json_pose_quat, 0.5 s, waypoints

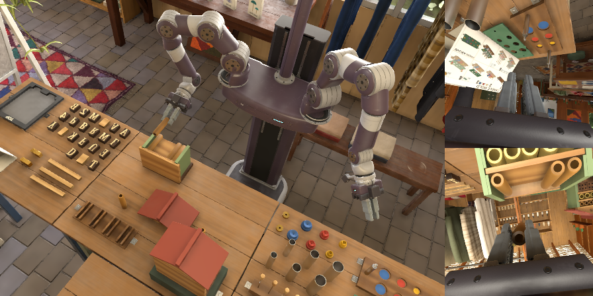R 325 -353 219, 94 2 -34, -3 100 -1, 23. L 352 531 277, 49 58 -65, -76 65 0, 14. Base. Camera 1112 277 1352, -55 -25 -80, -48 87 6
{"right": {"position": [0.325, -0.353, 0.219], "rotation": [0.574, -0.013, 0.819, 0.004], "gripper": 0.023}, "left": {"position": [0.352, 0.531, 0.277], "rotation": [0.379, -0.378, 0.826, 0.176], "gripper": 0.014}, "base": [0.000, 0.000, 0.000]}

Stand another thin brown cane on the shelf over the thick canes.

{"right": {"position": [0.320, -0.362, 0.218], "rotation": [0.577, -0.011, 0.817, 0.008], "gripper": 0.014}, "left": {"position": [0.346, 0.522, 0.283], "rotation": [0.383, -0.377, 0.824, 0.179]}, "base": [0.004, 0.005, -0.001]}
